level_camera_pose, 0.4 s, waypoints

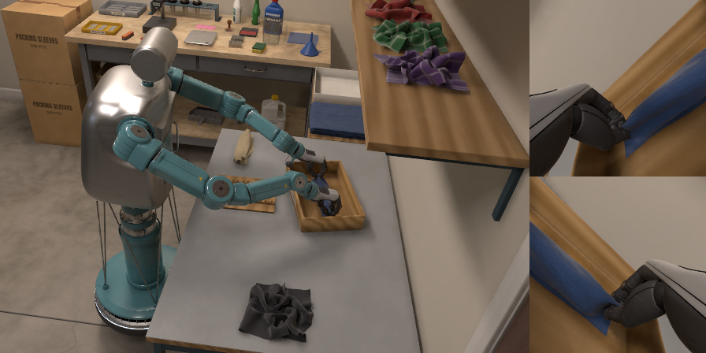R 313 1123 1316, 27 96 3, 96 -27 12, 1, tips 16 35 125, 22 51 126, 7 51 125. L 287 1120 1532, 27 96 4, -95 27 -12, 0, tips 16 -39 124, 22 -52 125, 5 -52 124. Base. Camera 1960, 4 59 80, 100 -6 0
R578781579527596503596473512001t500500500i500500500m500500500 L572780633527596504405527488000t500500500i500500500m500500500 B500500500

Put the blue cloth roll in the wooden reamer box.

R579782579527596503596473512000t503537482i496476488m498488494 L572782633527596504405527488000t504468483i498521489m500508494
